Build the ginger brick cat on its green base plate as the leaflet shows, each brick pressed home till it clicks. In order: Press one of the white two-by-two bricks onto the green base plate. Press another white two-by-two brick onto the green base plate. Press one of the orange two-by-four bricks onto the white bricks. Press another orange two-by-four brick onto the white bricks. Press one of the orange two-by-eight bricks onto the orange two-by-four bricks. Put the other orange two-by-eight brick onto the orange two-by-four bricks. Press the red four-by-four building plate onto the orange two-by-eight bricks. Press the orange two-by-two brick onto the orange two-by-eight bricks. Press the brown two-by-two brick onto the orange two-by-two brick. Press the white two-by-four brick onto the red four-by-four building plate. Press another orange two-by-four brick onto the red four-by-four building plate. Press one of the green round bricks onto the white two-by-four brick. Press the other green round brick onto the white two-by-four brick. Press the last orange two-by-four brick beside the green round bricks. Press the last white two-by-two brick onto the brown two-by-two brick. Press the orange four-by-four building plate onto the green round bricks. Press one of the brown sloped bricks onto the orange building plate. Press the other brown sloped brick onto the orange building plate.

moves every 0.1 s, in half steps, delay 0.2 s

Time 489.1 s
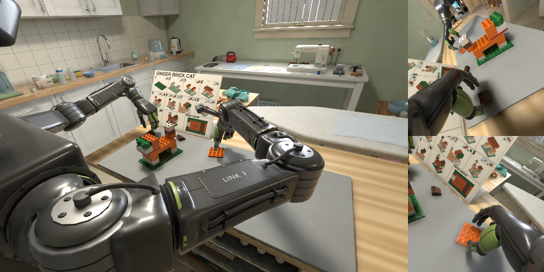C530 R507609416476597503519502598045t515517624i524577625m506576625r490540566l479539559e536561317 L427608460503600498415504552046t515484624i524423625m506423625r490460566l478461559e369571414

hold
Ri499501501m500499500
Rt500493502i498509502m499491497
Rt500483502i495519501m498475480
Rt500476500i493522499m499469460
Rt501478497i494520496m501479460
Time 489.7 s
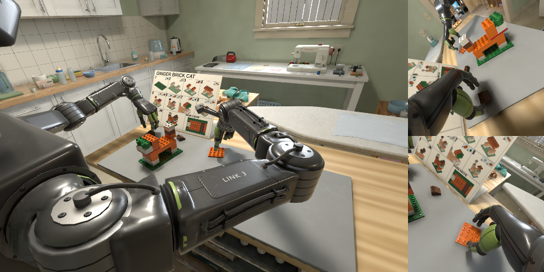C530 R507609416476597503519502598049t514513625i523582627m506571623r490540566l479539559e536561317 L427608460503600498415504552046t515484624i524423625m506423625r490460566l478461559e369571414

Ri496511497m501493471
hold
Ri499503499m500499494
hold
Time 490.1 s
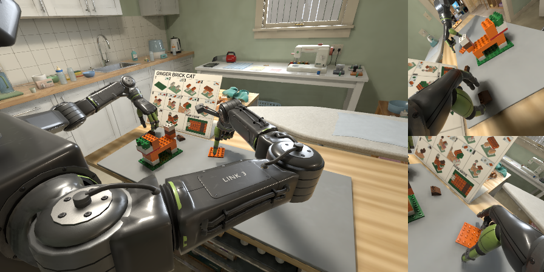C530 R507609416476597503519502598070t515489623i516603625m506544578r490540566l479539559e536561317 L427608460503600498415504552046t515484624i524423625m506423625r490460566l478461559e369571414

hold
R498502496t500508501i500496501
R498506496t500516501i500489502
R498506496t500516498i500488501
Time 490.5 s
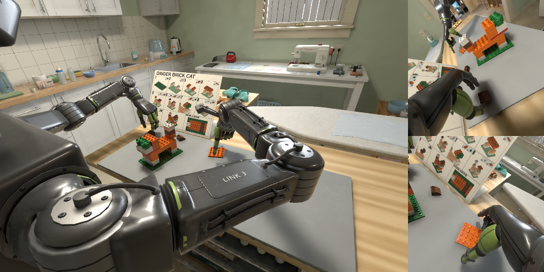C530 R507609416476597503519502598072t515488623i515605624m506543575r490540566l479539559e536561317 L427608460503600498415504552046t515484624i524423625m506423625r490460566l478461559e369571414

R499506497t500513493i500487496
R499506497i500489491
R499506497t500503495i500494493
R499506497t500503498i500499500
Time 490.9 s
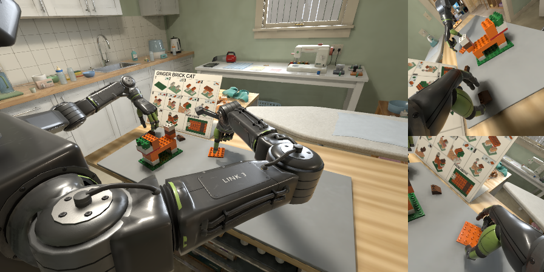C530 R507610416476597503519502598044t516507620i515589623m506543575r490540566l479539559e536562316 L427608460503600498415504552046t515484624i524423625m506423625r490460566l478461559e369571414

R499508497t501500499i500500499
R499506497t499500499
R499506497t498499499
R499514497t499500499
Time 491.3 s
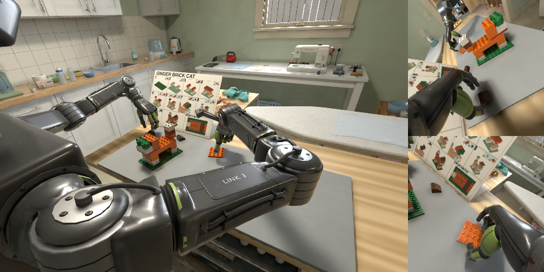C530 R507613416476597503519502598039t516510617i516585619m506543575r490540566l479539559e535563316 L427608460503600498415504552046t515484624i524423625m506423625r490460566l478461559e369571414

R499522497i499500499
R501520498
R501516498
R498512499
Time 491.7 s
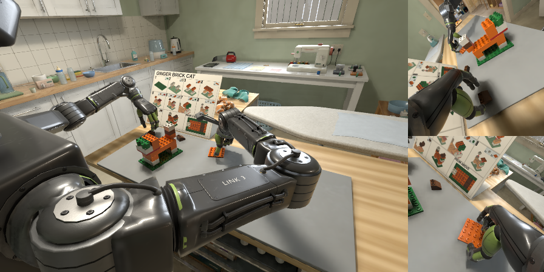C530 R507616416476597503519502598039t515509615i515584617m506543575r490540566l479539559e535565316 L427608460503600498415504552046t515484624i524423625m506423625r490460566l478461559e369571414

R498508499
R499504497
hold
hold
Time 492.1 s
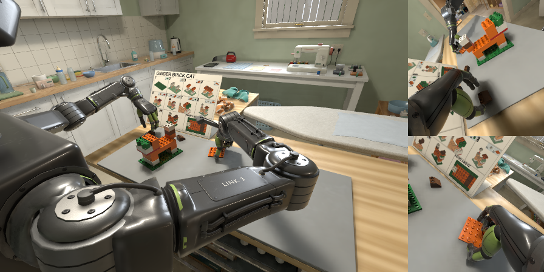C530 R507619416476597503519501598040t515509615i515584616m506543575r490540566l479539559e535567317 L427608460503600498415504552046t515484624i524423625m506423625r490460566l478461559e369571414

Rt500501500i500498500
Rt500505500i501495500m501500498r500500499
Rt500506500i501494500m501500497r500500497l500500498
Rm500500497
Rm500500497r500500497l500500497
Rm500500497r500500497
Rm500500497l500501498
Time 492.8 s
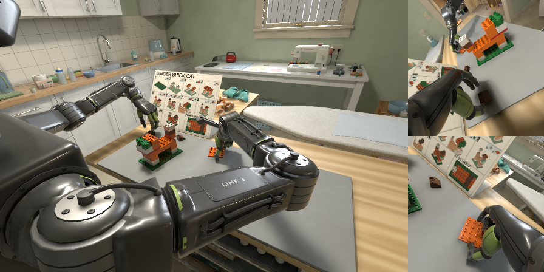C530 R507619416476597503519501598037t515511615i515583616m506543572r490540563l479539557e535567317 L427608460503600498415504552046t515484624i524423625m506423625r490460566l478461559e369571415

Rm500500497r500501498l500501498
hold
R501496496
R498486496500498500500
R491472496i500495499
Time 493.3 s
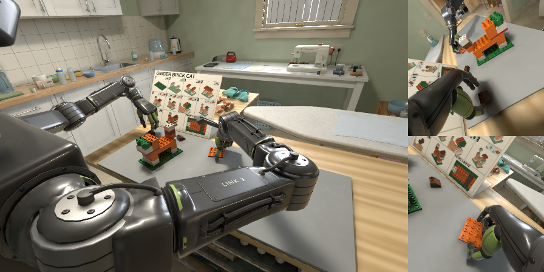C530 R507619416476597503519501598037t515511615i515583616m506544568r490541560l478540554e535567317 L427608460503600498415504552046t515484624i524423625m506423625r490460566l478461559e369571414

R480458494500494500500t500502499
R462448491500482500500t500504499i500496499m500501499r500501499l500500499e500476507
R445448489500472500500t501505499m500501498r500501498l500501498e496474517
R435450489500466500500t501506499i501494499m500501498r500501497
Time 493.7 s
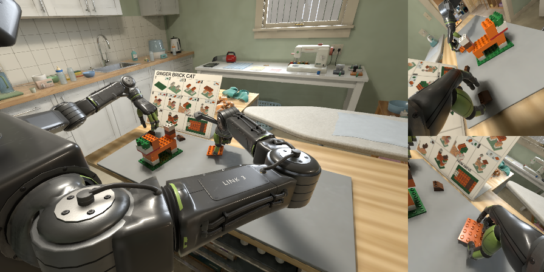C530 R505613415476597503517502599034t515513615i515580616m506543567r490541560l479540554e535564317 L427608460503600498415504552046t515484624i524423625m506423625r490460566l478461559e369571414

R430450488500464500500m500500497l500501498
R430450488500466500500t500506499m500500498r499501498
R431452487499466502500
R430454486499466502500m500501499
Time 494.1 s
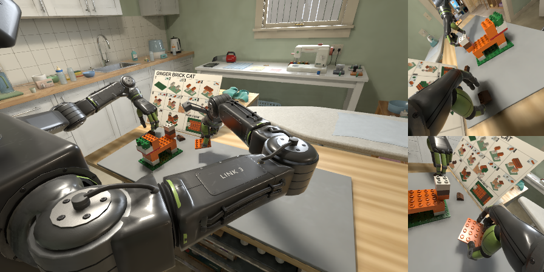C530 R491603413476597497492502600034t516513615i515580616m506545565r490542558l478541552e534560320 L427608460503600498415504552046t515484624i524423625m506423625r490460566l478461559e369571415

R429454487502466501500i501494498r500500499
R429456487502464501500
R427460486500464500500
R424466487499466502500e468484539 Le506498502
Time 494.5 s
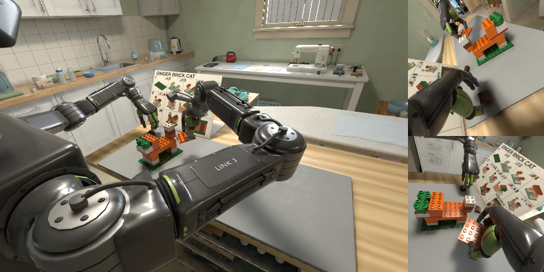C530 R475593411478597491467501594035t515513615i515580616m506545563r490543557l478542551e530557326 L427608460503600498415504552046t515484624i524423625m506423625r490460566l478461559e369571415

R420470486499466502500
R421480484500466500500
R421490484502468501500
R430500486502470501500
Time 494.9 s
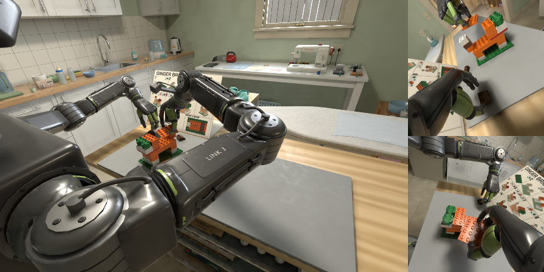C530 R458585408481597484442502582035t515513615i516580615m506545563r490543556l478541551e524553335 L427608460503600497415504552046t515484624i524423625m506423625r490460566l478461559e369571415

R443508487500476500500
R465514491499486502500
R485514494
R498508496
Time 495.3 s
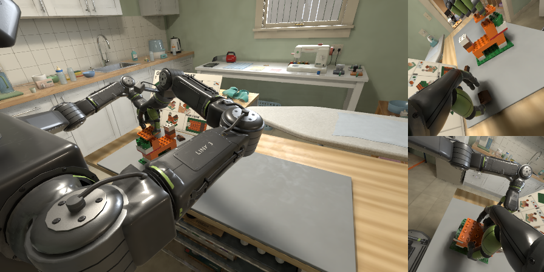C530 R444585406485597481427502568035t515513615i516580615m506545563r490543556l478541551e516555342 L426608461503600497415504552046t515484624i524423625m506423625r490460566l478461559e369571415

hold
R499500497
hold
hold
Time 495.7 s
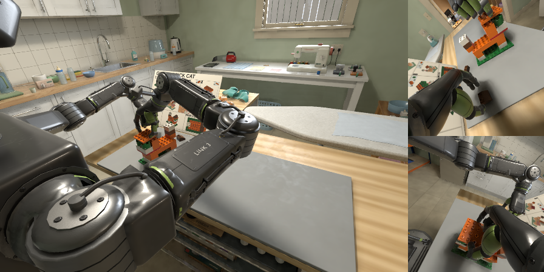C530 R441588405485597480424502565035t515513615i516580615m506545563r490543556l478541551e515556343 L427608460503600498415504552046t515484624i524423625m506423625r490460566l478461559e369571415

hold
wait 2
R502498497
R503498495
hold
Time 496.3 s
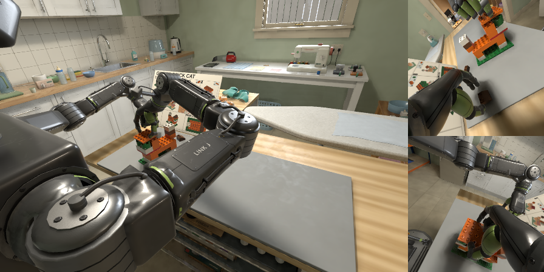C530 R441588405485597480424501565035t515513615i516580615m506545563r490543556l478541551e514556343 L427608460503600497415504552046t515484624i524423625m506423625r490460566l478461559e369571415

hold
hold
R501498498497500501500
R501498498495500504500
R500500500491500506500
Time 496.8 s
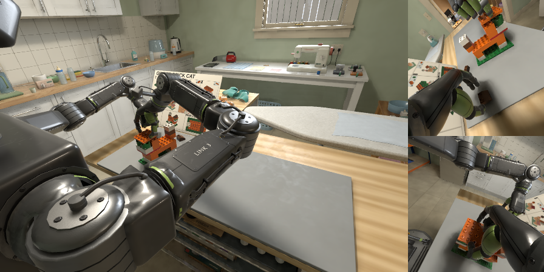C530 R441588405485597480424501565035t515513615i516580615m506545563r490543556l478541551e515557343 L427608460503600498415504552046t515484624i524423625m506423625r490460566l478461559e369571415

R502502501488500506500
R501502498491500506500
R502500497495500504500
R502500497
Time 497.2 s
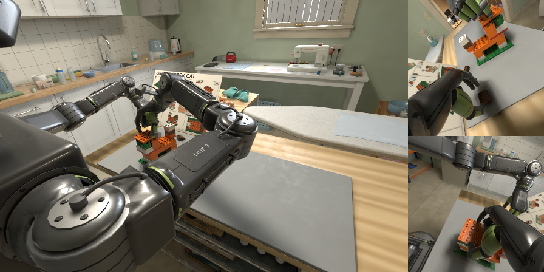C530 R441588405481595474424503565035t515513615i516580615m506545563r490543556l478542551e513558344 L426608460503600498415504552046t515484624i524423625m506423625r490460566l478461559e369571415

R501502498
R499506497
R499506497
R502504497
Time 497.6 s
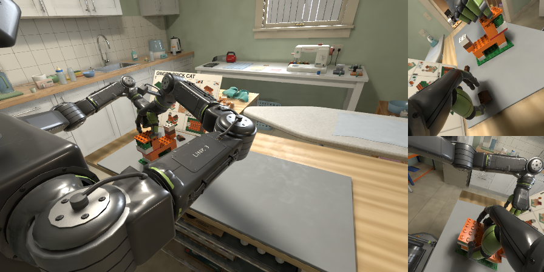C530 R441589405479594471424503565035t515513615i516580615m506545563r490543556l478541551e513559344 L427608460503600498415504552046t515484624i524423625m506423625r490460566l478461559e369571415

R502502497t500507498
hold
hold
R500500500498502499500
R498500503
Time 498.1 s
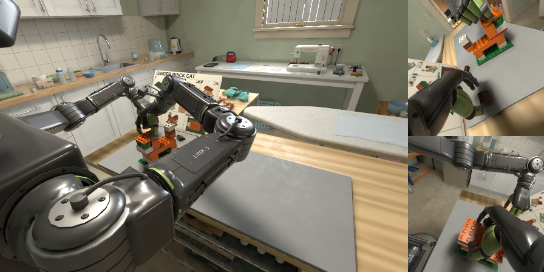C530 R441590405479594472424503565035t515513614i516580615m506545563r490543556l478541551e513560344 L426608460503600497415504552046t515484624i524423625m506423625r490460566l478461559e369571415

R498500499e496496502
R499500494e501498498
R500502493e505496496
R503500492e504498498
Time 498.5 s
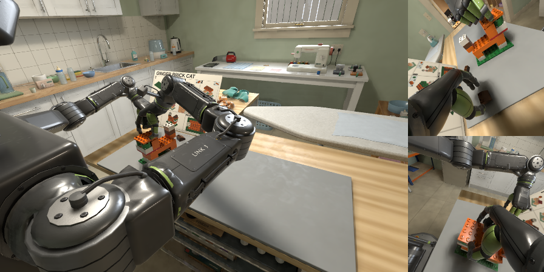C530 R441590406479594471425504566035t515513614i516580615m506545563r490543556l478541551e512559344 L426608460503600497415504552046t515484624i524423625m506423625r490460566l478461559e369570414

R503500495
R503500499
R502500501
R499500502
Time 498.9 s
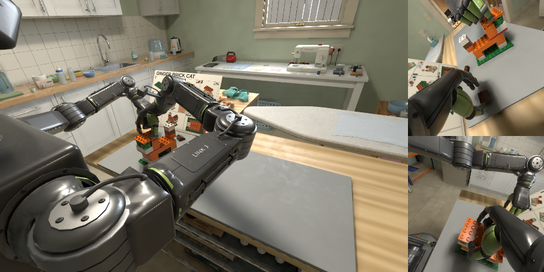C530 R441590405479594471425504566035t515513614i516581615m506545563r490543556l478541551e513558344 L426608461503600498415504552046t515484624i524423625m506423625r490460566l478461559e369571415

R500500500
R501502496
R501508496
R501512496
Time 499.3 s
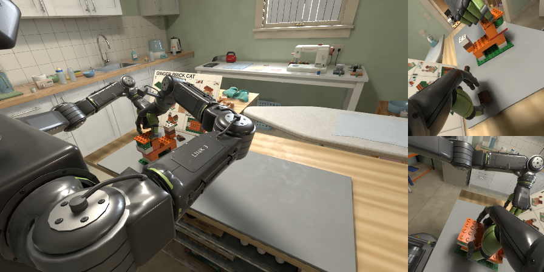C530 R441590406479593471425504566035t516512614i516580615m506545563r490543556l478542551e513558345 L427608460503600498415504552046t515484624i524423625m506423625r490460566l478461559e369571415

R502516497500500500500
R502516497
hold
R501516496
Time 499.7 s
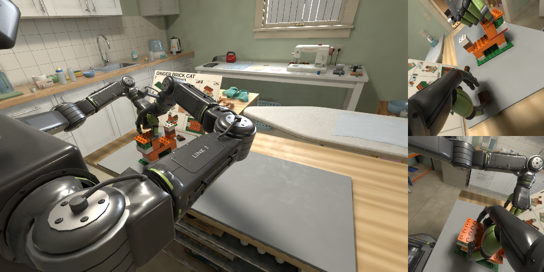C530 R441591406479594472425502566036t516512613i517580614m506545563r490543556l478541551e513559344 L426608460503600498415504552046t515484624i524423625m506423625r490460566l478461559e369571415

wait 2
R501510496t500504500i500498500 L503510499
R501506496t500501500i500500501 L506524499t500497500i500503500m500503500
R502504497t500498503i500502504 L504528498t501490499i499504500m500504499r500500499
R501502496t500495507i500503507 L499522497t500497500i500503500m500502500r500500501
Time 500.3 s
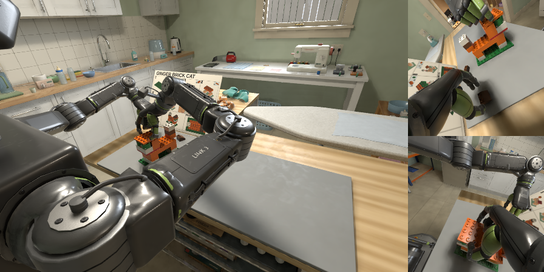C530 R441591406479594472425503566036t516511613i517580614m506545563r490543556l478541551e513559344 L427609460503600498415504552046t515484624i524423625m506423625r490460566l478461559e370571415

R502498494t499496507i500502506 L499514497t501489498i500505499m500505499r500500499l501500499
R502492494i500501504 L501506496t499498501i500504501m501503501r500500501l501500500
R501480496i500500502 L501500496i500504501m501504501
R501474496i500500502 L501500496t499504501i500503501m500504501l500500501
